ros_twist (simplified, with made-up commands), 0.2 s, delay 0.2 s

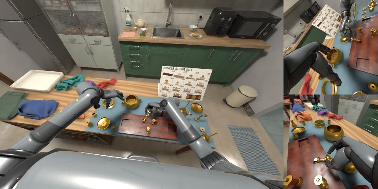R 462 -8 82, -43 34 -83, 74 67 -11, 13, tips 17 26 123, 25 66 125, 6 44 75, -13 40 67. L 455 233 215, 1 0 -100, -70 71 0, 96, tips 17 13 122, 29 -106 123, 6 -107 125, -18 -107 121. Base. Camera 124 8 773, 60 7 -80, 11 -99 0

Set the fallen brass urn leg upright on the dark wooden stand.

right_twist: {linear: {x: -0.037, y: 0.028, z: -0.052}, angular: {x: 0.00, y: 0.00, z: 0.03}}
right_gripper: {position: 0.013}
right_thumb: {thumb_x: 0.000, thumb_y: 0.000, thumb_z: 0.000}
right_index: {index_x: 0.000, index_y: 0.000, index_z: 0.000}
right_middle: {middle_x: 0.000, middle_y: 0.000, middle_z: 0.000}
right_ring: {ring_x: 0.000, ring_y: 0.000, ring_z: 0.000}
left_twist: {linear: {x: 0.000, y: 0.000, z: 0.000}, angular: {x: 0.00, y: 0.00, z: 0.00}}
left_gripper: {position: 0.096}
left_thumb: {thumb_x: 0.000, thumb_y: 0.000, thumb_z: 0.000}
left_index: {index_x: 0.000, index_y: 0.000, index_z: 0.000}
left_middle: {middle_x: 0.000, middle_y: 0.000, middle_z: 0.000}
left_ring: {ring_x: 0.000, ring_y: 0.000, ring_z: 0.000}
cmd_vel: {linear: {x: 0.000, y: 0.000}, angular: {z: 0.00}}
